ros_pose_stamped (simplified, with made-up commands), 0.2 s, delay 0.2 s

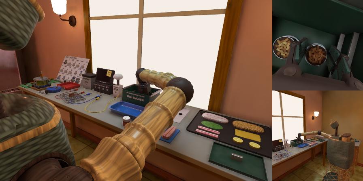R 969 112 887, 35 -1 -94, -2 -100 0, 66. Camera -52 -444 1335, 80 51 -31, 55 -84 3
pose: {position: {x: 0.9688, y: 0.1117, z: 0.8870}, orientation: {x: 0.984, y: -0.010, z: 0.177, w: 0.003}}
gripper: {position: 0.0659}

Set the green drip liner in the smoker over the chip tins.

pose: {position: {x: 0.9685, y: 0.1113, z: 0.9401}, orientation: {x: 0.984, y: -0.010, z: 0.177, w: 0.002}}
